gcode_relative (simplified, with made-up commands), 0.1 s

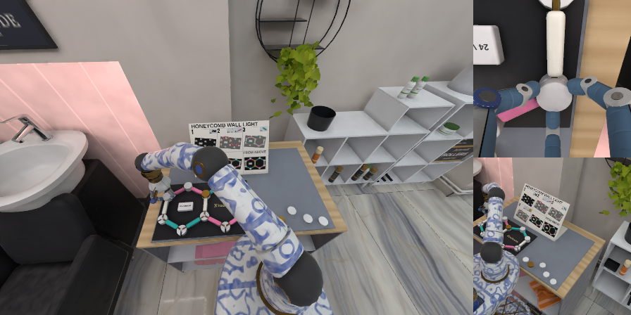R 437 460 47, 1 0 -100, 49 87 1, 34, tips 0 -23 146, 24 13 146, -21 13 146. Base. Head -4 47. Camera 18 145 749, 68 -5 -73, -7 -100 0

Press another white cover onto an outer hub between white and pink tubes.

G91 G1 X0.0 Y0.0 Z-2.3 A0.0 B0.0 C0.0 S19.5
M100 (thumb) 0.0 2.1 -3.1
M100 (index) -3.1 -1.9 -5.0
M100 (middle) 3.1 -2.0 -5.1
